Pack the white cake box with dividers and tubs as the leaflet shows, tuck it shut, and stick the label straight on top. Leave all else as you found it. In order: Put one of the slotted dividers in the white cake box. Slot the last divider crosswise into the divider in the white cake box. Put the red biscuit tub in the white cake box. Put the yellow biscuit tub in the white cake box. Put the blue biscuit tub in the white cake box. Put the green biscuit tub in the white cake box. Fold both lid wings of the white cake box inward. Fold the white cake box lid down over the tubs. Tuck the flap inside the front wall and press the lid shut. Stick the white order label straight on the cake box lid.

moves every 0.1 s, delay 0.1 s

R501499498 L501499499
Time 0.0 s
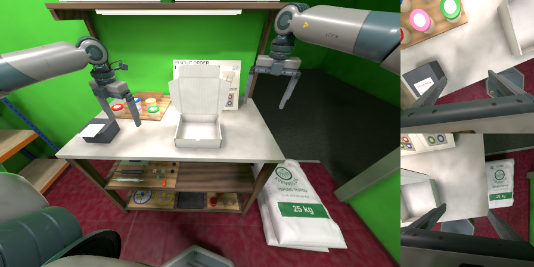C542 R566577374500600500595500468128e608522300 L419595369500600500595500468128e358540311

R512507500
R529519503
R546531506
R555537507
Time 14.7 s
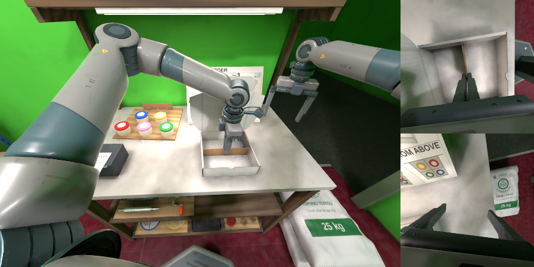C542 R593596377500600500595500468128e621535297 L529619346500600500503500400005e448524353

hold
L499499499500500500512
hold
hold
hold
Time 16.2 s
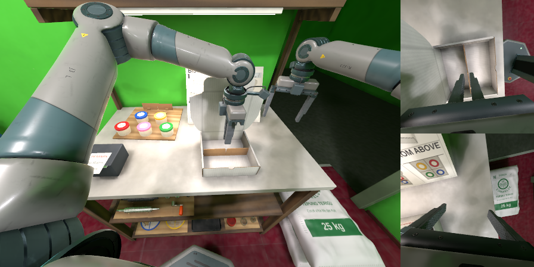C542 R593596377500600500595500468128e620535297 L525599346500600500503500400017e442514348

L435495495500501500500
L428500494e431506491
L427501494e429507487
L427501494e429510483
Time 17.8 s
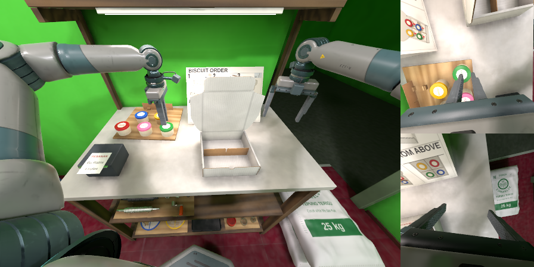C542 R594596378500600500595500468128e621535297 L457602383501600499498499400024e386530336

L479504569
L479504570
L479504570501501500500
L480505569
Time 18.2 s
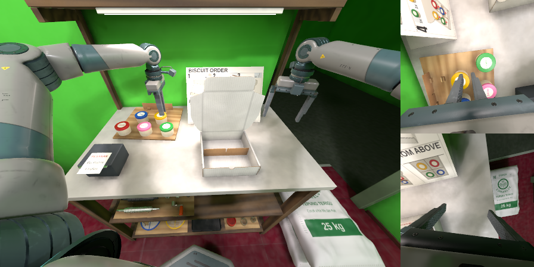C542 R594596378500600500595500468128e621535297 L450604405501600499497499400024e393533342

L480504567502501500500e543510525
L481504564502501501500
L484503556
L488502547502501501500
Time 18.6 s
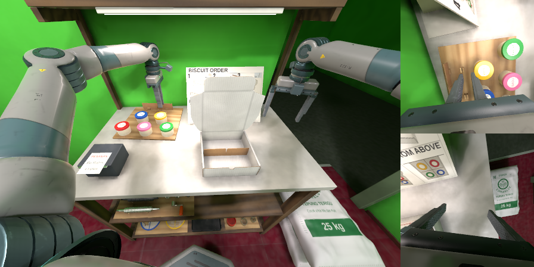C542 R594596377500600500595500468128e621535296 L444605426501600498496498400024e407537349

L490502539
L491501535
L493501525
hold
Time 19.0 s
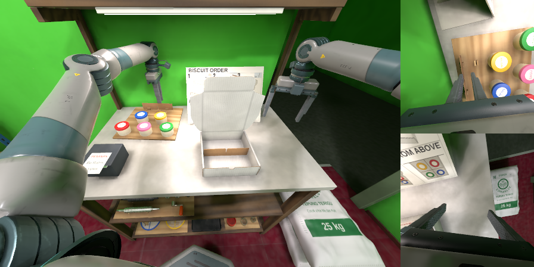C542 R593596377500600500595500468128e621535296 L440606439501600499496499400024e422542355

hold
L501499500
hold
hold
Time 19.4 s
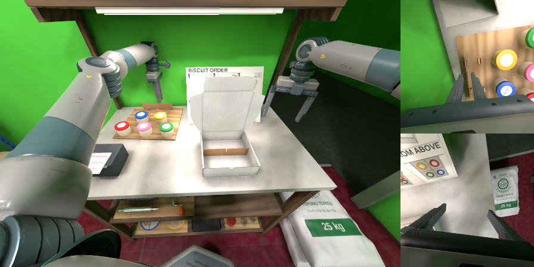C542 R593596377500600500595500468128e621535296 L440606440501600500496500400024e425543356

hold
hold
hold
L501498496
L502498495
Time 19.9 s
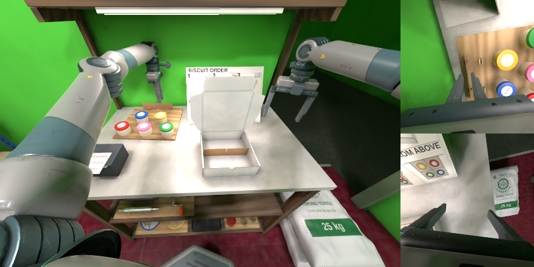C542 R593596377500600500595500468128e621535296 L440606440500600500496500400024e425543356

hold
hold
hold
hold
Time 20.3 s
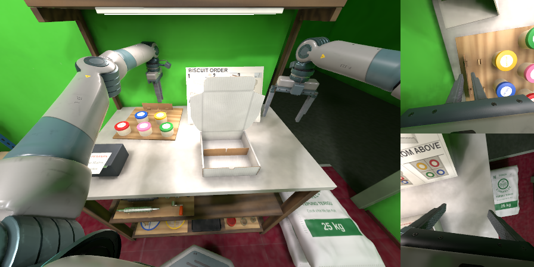C542 R593596377500600500595500468128e621535296 L440606440500600500496500400024e424542355

L500506498500501500500
L500515499
L500523499
L501525499
L501521498
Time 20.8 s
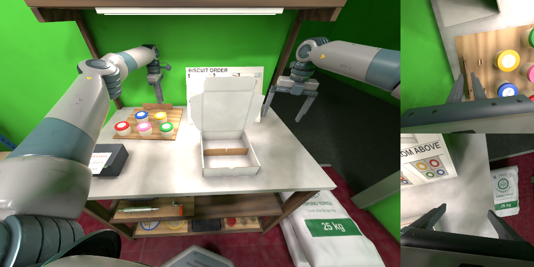C542 R593596377500600500595500468128e621535296 L440611440500600500495500400024e423546356

L501516497
hold
L501503498
hold
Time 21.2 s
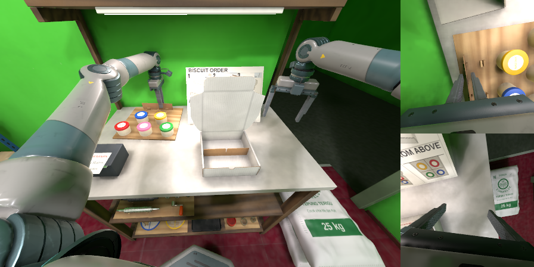C542 R593596377500600500595500468128e621535296 L440617440500600500495500400024e422548356

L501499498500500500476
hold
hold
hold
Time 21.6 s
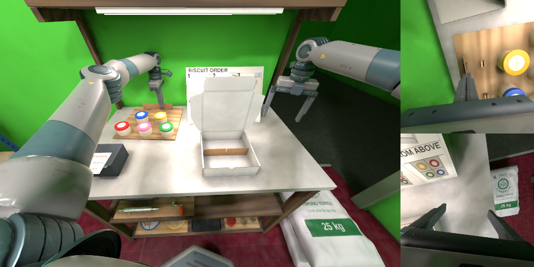C542 R593596377500600500595500468128e621535296 L440617440500600500495500400001e423548356

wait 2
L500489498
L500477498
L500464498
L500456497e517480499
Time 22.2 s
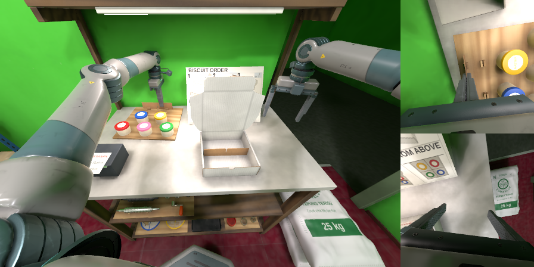C542 R593596377500600500595500468128e621535296 L440613440500600500495500400002e424546356

L500452497
L500452495
L504462488500502500500
L506474479500505501500
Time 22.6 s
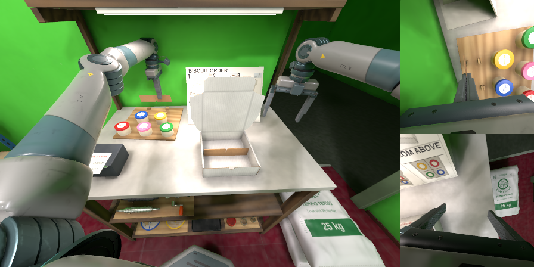C542 R593596377500600500595500468128e621535296 L440599440501600500495500400001e427538355

L507484472500507501500
L508489465500509500500
L512494456500511499500
L515497448500514499500e453489480
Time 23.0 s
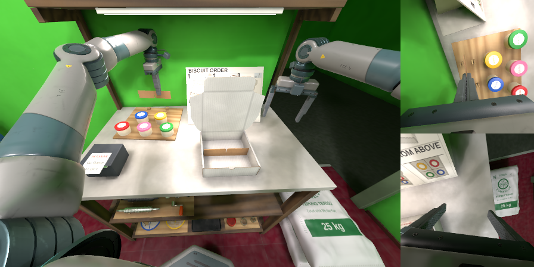C542 R593596377500600500595500468128e621535296 L442593432500600500487500401001e412532350

L518499439500516500500e454491478
L519499432499518500500e458493478
L521500428499520499500e462495479
L521500427499520499500
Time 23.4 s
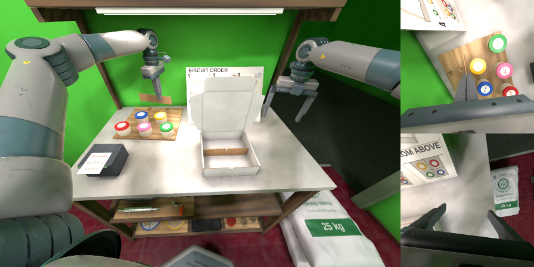C542 R593596377500600500595500468128e621535297 L448593413499600501469501405001e396529342

L521500426499520499500
L521500426498520500500
L522499426498520500500
L522499426498520500500e486498489
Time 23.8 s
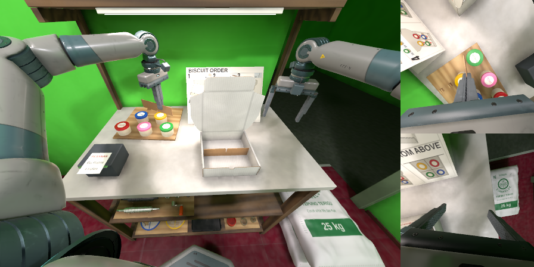C542 R594596377500600500595500468128e621535297 L454593389500600501448501414001e386529336

L522500426499520500500e489495490
L521500426499520499500
L521500427498521499500
L522500427498521500500
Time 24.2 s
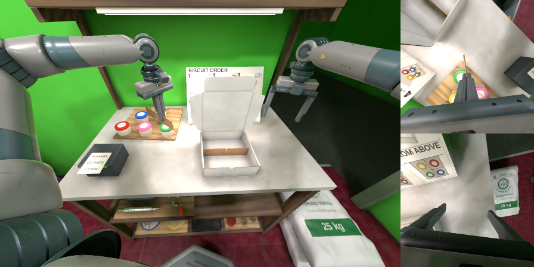C542 R594596378500600500595500468128e621535297 L461594366500600502430501428001e382527332

L525500428498521500500e509491503
L530501430499521500500e517486507
L540502439499522500500e534482516
L551503450499522500500e549480524
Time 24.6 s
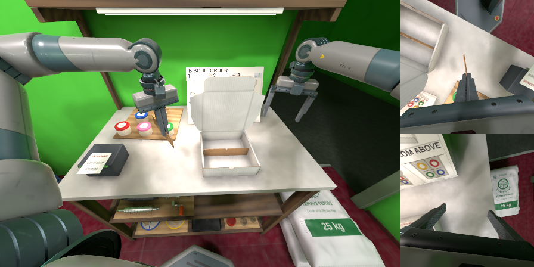C542 R594596378500600500595500468128e621535297 L469594343500600501415501447001e386523334

L563504466498520500500e565481531
L570506480498519500500e574486532
L575506492499517499500e579491530
L576507498499516499500e579496527
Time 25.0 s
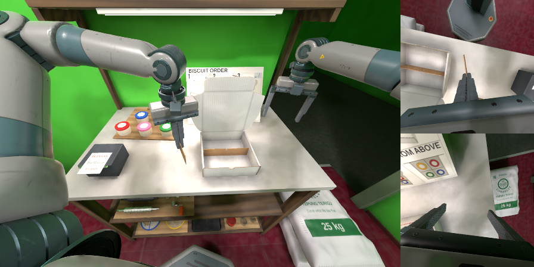C542 R594596378500600500595500468128e621535297 L488596332499600501406499467001e408517343

L576507500499516499500e579500523
L576507501500516499500e578504519
L576507501500516499500e577506514
L574507502500515499500e573509510
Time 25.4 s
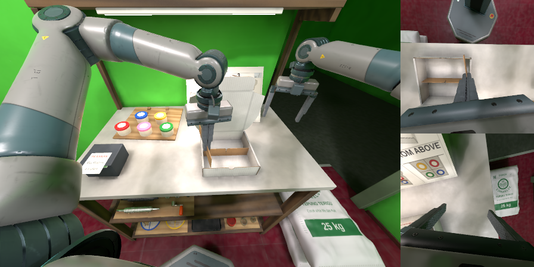C542 R593596378500600500595500468128e621535297 L512598332499600500401499485001e434517349

L555505501500511499500
L532503500
hold
hold
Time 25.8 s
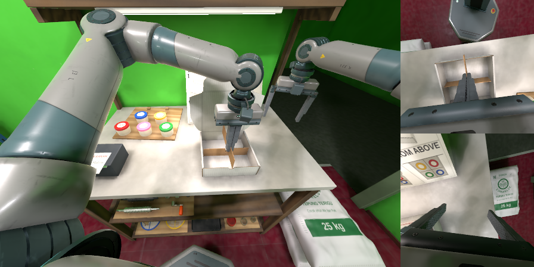C542 R593596377500600500595500468128e620535297 L528600333499600500400499496001e447518350

hold
hold
L501499500500501499500
L500500500
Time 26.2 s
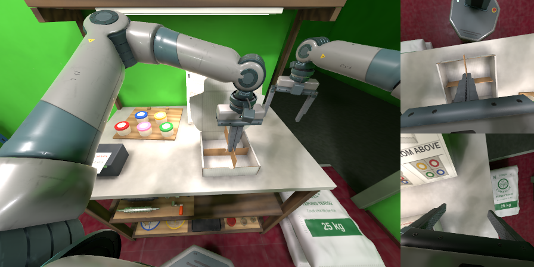C542 R593596378500600500595500468128e621535297 L529600333500600500400500497001e447518351

L499502505
L498506510
L498509515
L498512516
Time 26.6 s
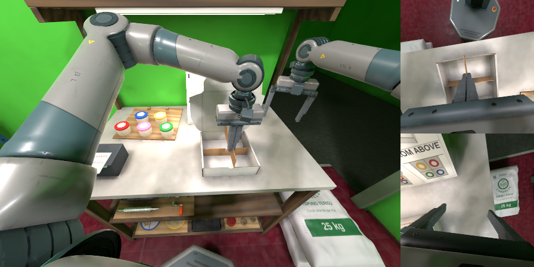C542 R593596378500600500595500468128e620535297 L529601335500600500400500497001e446520351

L499520512
L499528506e504516506
L499532501
L499531499
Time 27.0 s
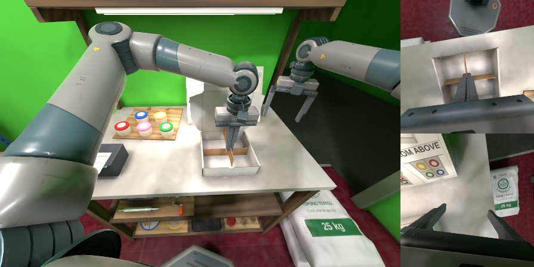C542 R593596377500600500595500468128e621535297 L529608339500600500400500497001e447525353

L499525499
L499519500
L499514500
L498511500
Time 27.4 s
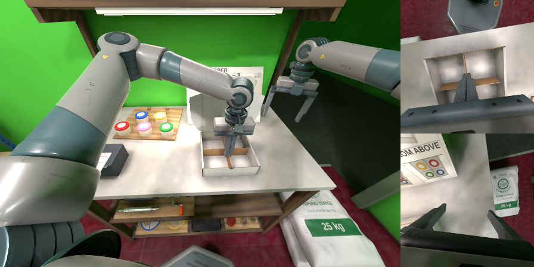C542 R593596377500600500595500468128e621535297 L529617339500600500400500497001e447529355

L498507499
hold
hold
hold
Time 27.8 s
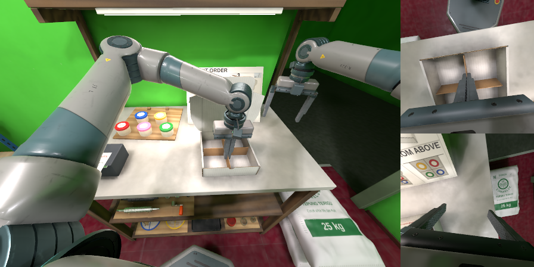C542 R593596378500600500595500468128e621535297 L528619339501600501400501498001e447530355

hold
hold
L498501499
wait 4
L497501499
hold
hold
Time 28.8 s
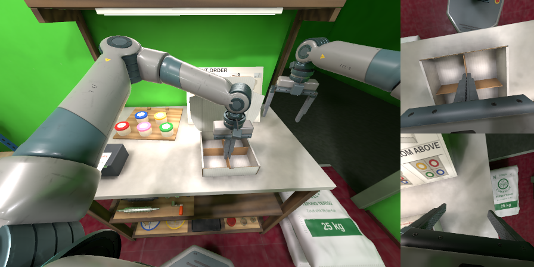C542 R593596378500600500595500468128e620535297 L528619339501600501400501498001e447530355

hold
hold
L499499499500500500500
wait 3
L500499499500500500519
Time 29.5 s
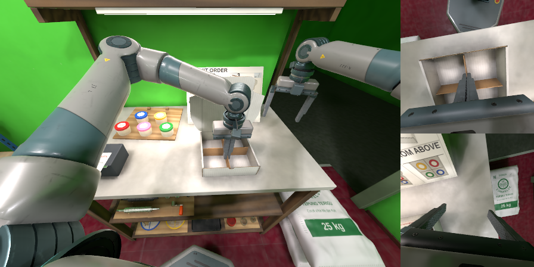C542 R593596377500600500595500468128e621535297 L528619339501600501400501498001e447530355

hold
hold
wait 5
L498500501500499501500
hold
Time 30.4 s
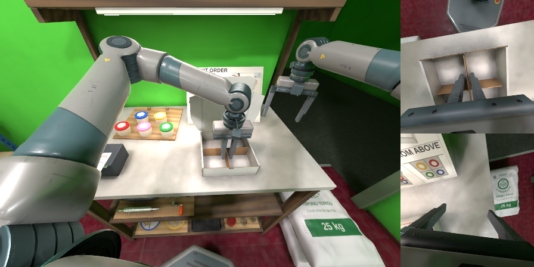C542 R593596377500600500595500468128e621535297 L528619339501600501400501498020e447530355

hold
hold
hold
L499490499
L498480499
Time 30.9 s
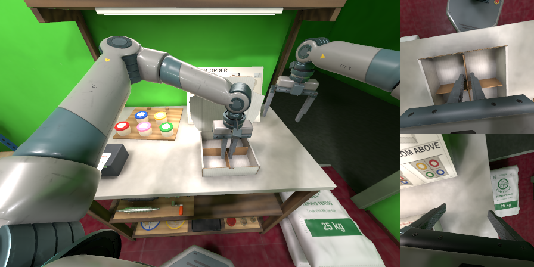C542 R593596377500600500595500468128e621535297 L528619339500600501400500497020e447530355

L499465499
L499455499499500500540e493478493
L496450499499499500540e491475491
L491453499499496499540e485476491
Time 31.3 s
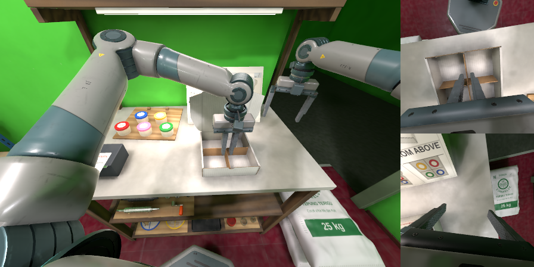C542 R593596377500600500595500468128e621535297 L527608339500600500400500497047e445523353

L478468497500489498527
L464483495499482498500
L454495494499477497500
L449500494498475497500e444500491
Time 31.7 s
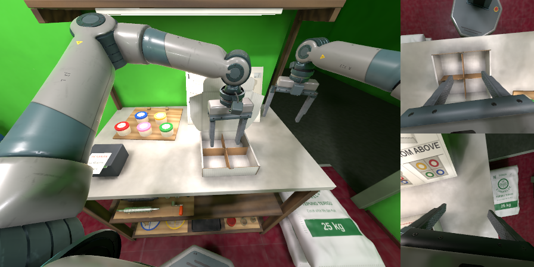C542 R593597378500600500595500468128e620535297 L520598339502600500401502484087e433519350

L449501495499475497500
L449501496498475497500
L451501498498475497500
L451501501498475497500
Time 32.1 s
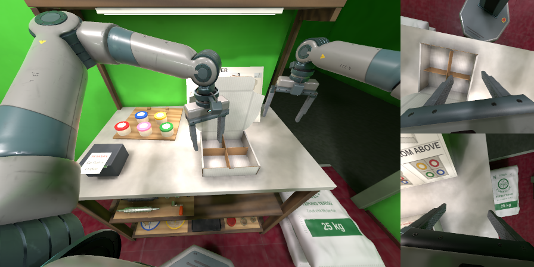C542 R593596378500600500595500468128e621535297 L504598338507600500410506457087e413520346

L451502505498475498500e445510481
L451502508499475498500e445510478
L452502512499475498500
L453502515499475497500
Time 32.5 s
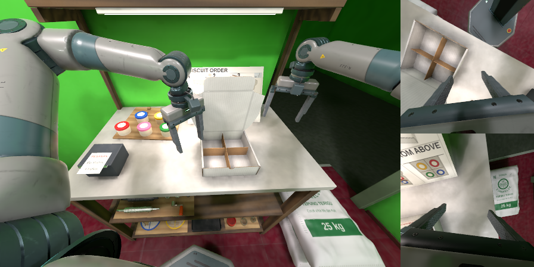C542 R593596378500600500595500468128e621535297 L488599340510599500426508433087e394523339

L453502519499475497500
L453503521499474497500
L454502523499474498500
L454502523499474498500e461520473
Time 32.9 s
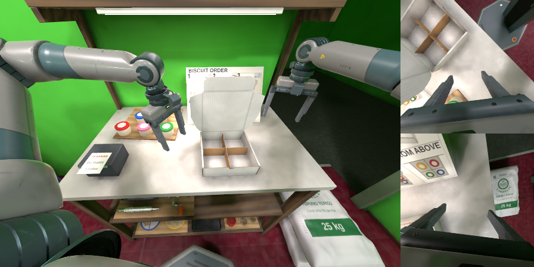C542 R594596378500600500595500468128e621535297 L472600346514599502449509414087e377531330

L454502524499475498500e463519472
L454503524499475497500e466521472
L454503524499475497500e470521473
L454503524499475497500e473521474
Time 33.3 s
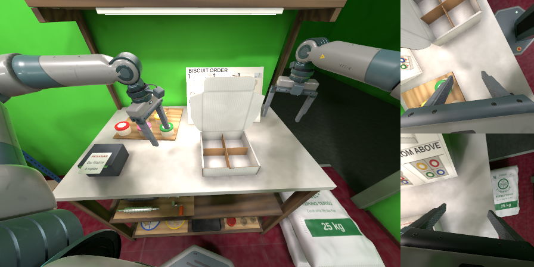C542 R594596378500600500595500468128e621535297 L457601355517599505476509403087e365538321

L454502523499475497500e476520475
L454502523499475497500e479518476
L454502523499475498500
L453503524499474498500
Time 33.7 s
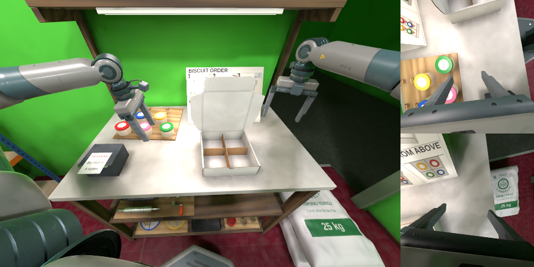C542 R594596378500600500595500468128e621535297 L442603363519598508505507400087e357544312

L454502524499474498500
L453503524499474497500
L453502524499475497500
L453502524499475497500
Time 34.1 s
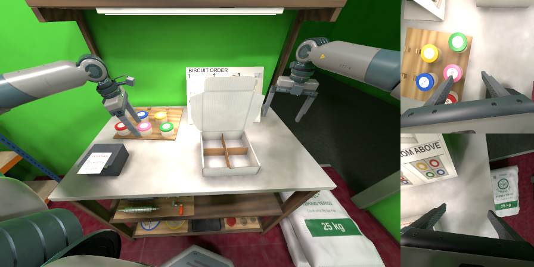C542 R594596378500600500595500468128e621535297 L427604371519597512534505406087e352550305

L454502524499475498500
L454502524499475498500
L454503523499475498500
L455502522500476498500
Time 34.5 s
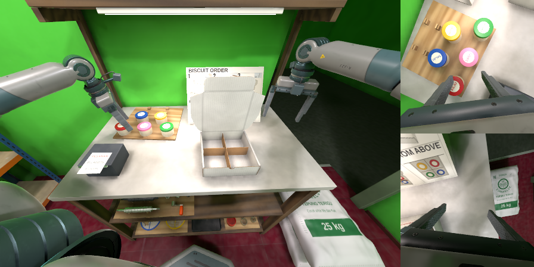C542 R594596378500600500595500468128e621535297 L412605380519597515559501419087e349554301

L467501516500482499500
hold
hold
hold
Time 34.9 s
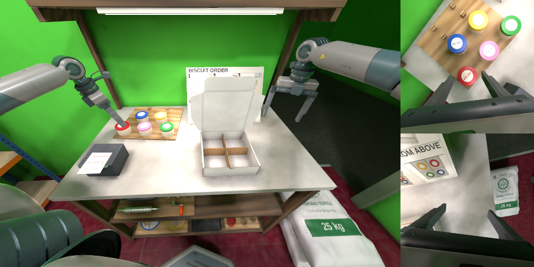C542 R594596378500600500595500468128e621535297 L402606385517597518573500432087e349555300

hold
hold
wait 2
L502498499
hold
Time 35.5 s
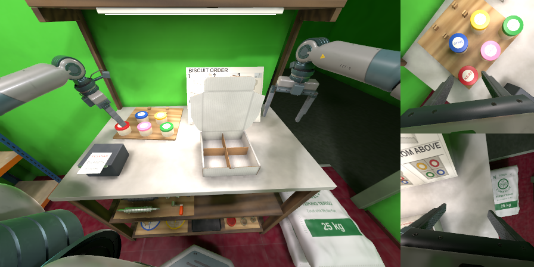C542 R594596378500600500595500468128e621535297 L401606385517597518573500432087e349555300

hold
hold
hold
L503503499501500499500
L504508500
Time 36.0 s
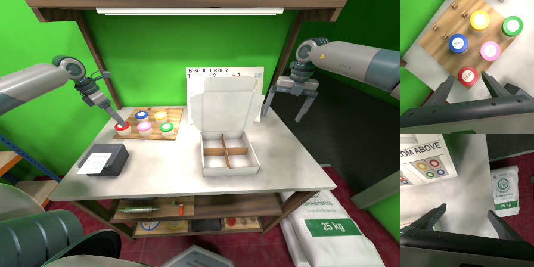C542 R594596378500600500595500468128e621535297 L402606385517597518573500432087e349555300

L504518500
L503526500
L502525500
L501519499
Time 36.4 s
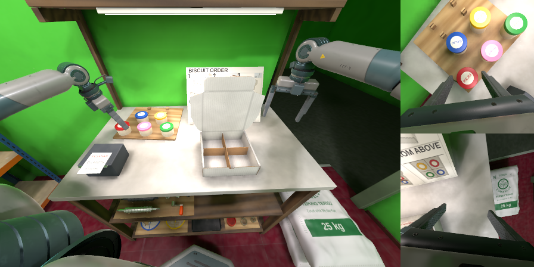C542 R594596378500600500595500468128e621535297 L403613386517597519573500432087e349557299

L501509499
hold
hold
L500499499500500500494
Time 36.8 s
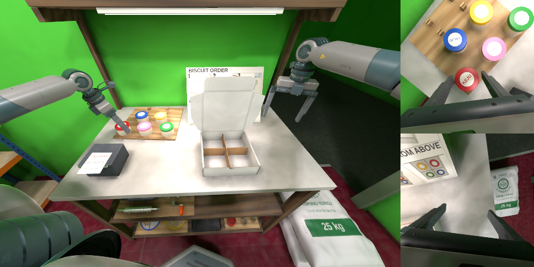C542 R594596378500600500595500468128e621535297 L403616386518597519573500432087e348557299

hold
L500499499500500500494
L501498499500500500494
L501498499500500500494
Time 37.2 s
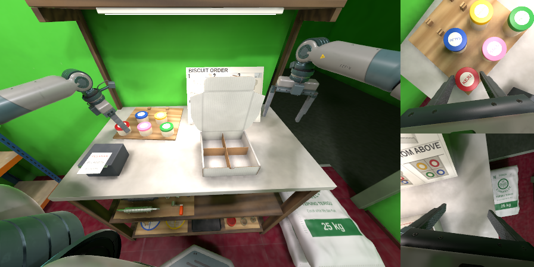C542 R594596378500600500595500468128e621535297 L403616386518597519573500432075e348557299

L501498499500500500494
L501498499500500500494
L501499499500500500494
hold
hold
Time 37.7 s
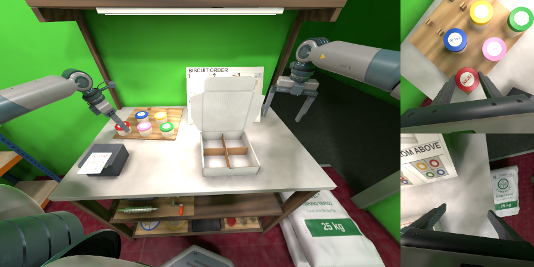C542 R594596378500600500595500468128e621535297 L403616386518597518573499432067e348557299

L500499499500500500494
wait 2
L500483499
L501468499
L501454499e504487505
L502451498
L506452496
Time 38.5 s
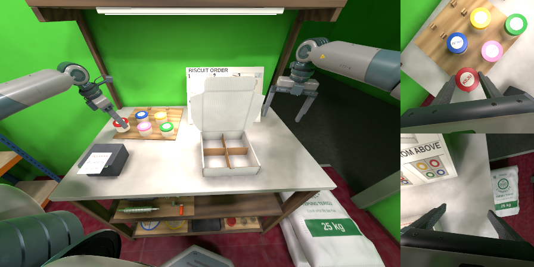C542 R594596378500600500595500468128e621535297 L403607386518597519573499432067e349554300

L514457493
L532470485
L549483478
L562494472e509487514
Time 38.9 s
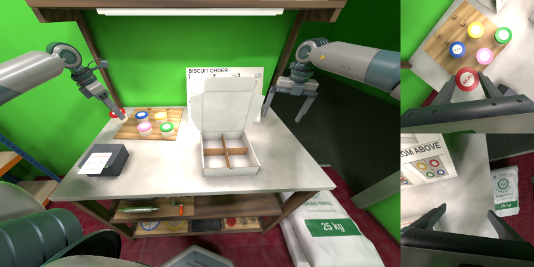C542 R594597378500600500595500468128e621535297 L409594383518597519574500432067e351551303

L567498470e512482517
L568500469
L568499468
L568500468
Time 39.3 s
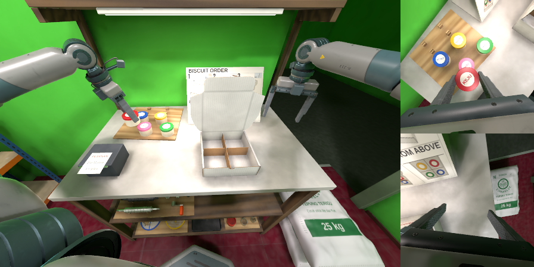C542 R594596378500600500595500468128e621535297 L430594374517597519574500432067e355545309

L569499468e527473530
L569500469e531470532
L569500469e536468534
L569500468e542468536
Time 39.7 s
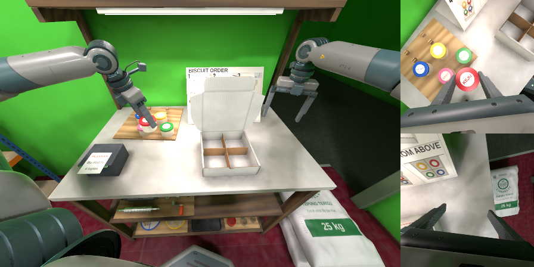C542 R594596378500600500595500468128e621535297 L452594364517597519574500432067e364535318

L569500468500501499500e547468537
L569500469e553469538
L569500471e560468537
L571501475e567470537
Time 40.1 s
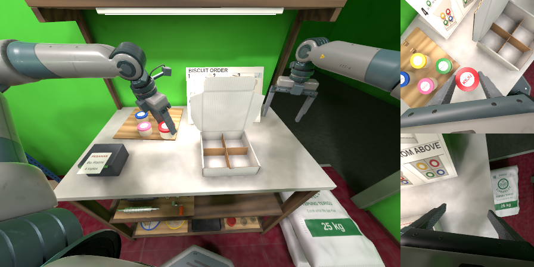C542 R594596378500600500595500468128e621535297 L474594354517597519573501432067e381524330

L572502480e572472535
L574503488e576478533
L574504496e578483530
L574506503e577490527
